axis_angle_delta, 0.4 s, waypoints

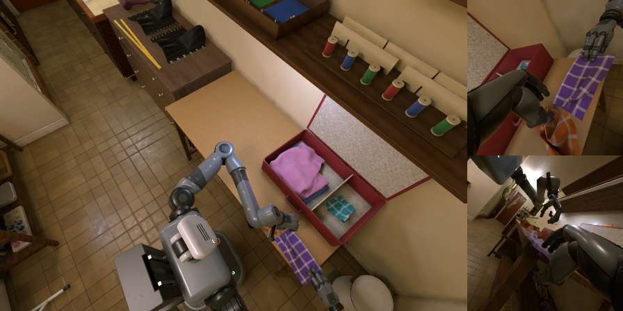R 455 -329 -12, 9 71 -70, 7 70 71, 56, tips 17 11 124, 27 84 125, 6 83 124, -13 40 66. L 448 -86 114, -2 0 -100, -88 48 2, 34, tips 17 -21 123, 26 -72 125, 6 -72 125, -13 -40 66. Base. Camera 132 -132 1218, 24 40 -88, 86 -51 0

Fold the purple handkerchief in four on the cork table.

right position: 1.1 0.2 -0.1; rotation: -0.68 0.00 -0.74 0.2; gripper: 5.6; thumb: 0.0 0.0 0.0; index: 0.0 -0.1 0.0; middle: 0.0 0.0 0.0; ring: 0.0 0.1 0.0
left position: 0.0 0.0 0.0; gripper: 3.4; thumb: 0.0 0.0 0.0; index: 0.0 0.0 0.0; middle: 0.0 0.0 0.0; ring: 0.0 0.0 0.0
base: 0.0 0.0 0.0
